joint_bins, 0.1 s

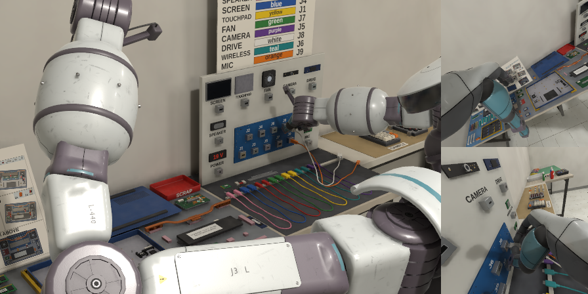R joints 117 45 -97 67 33 -68 149, 1031 -518 129, 73 -2 -68, -4 -100 -1, 4, tips 24 40 133, 27 72 136, 9 56 79. L joints 130 77 -56 110 86 -98 30, 609 461 482, 0 0 -100, -100 0 0, 119, tips 21 14 152, 30 -130 154, 6 -130 154. Torso joints 377. Base. Camera -397 959 887, 72 -58 -38, -63 -78 1

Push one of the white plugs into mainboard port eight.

128 128 128 128 128 128 128 0 128 128 128 128 128 128 128 128 128 128 128 128 128 128 128 128 255 128 128 128 128 128 128 128 128 128 128 128 128 128
